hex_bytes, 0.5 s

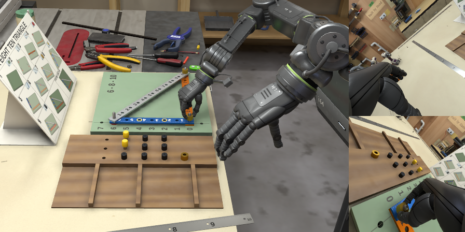R 74 772 1205, 0 100 0, -89 0 -45, 8, tips 13 25 104, 13 53 105, 6 38 52, -9 36 47, -18 35 43. L 137 435 594, 0 100 0, 98 0 18, 81, tips 13 10 103, 18 -89 104, 3 -90 105, -11 -90 102, -24 -88 86. Base. Camera 829, 2 54 84, 100 -3 0

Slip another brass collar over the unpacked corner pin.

7F980882F800800800FFF800800800800800800800800800800800800800800800800800800800800800000800800800800800800800800800800800800800800800800800800
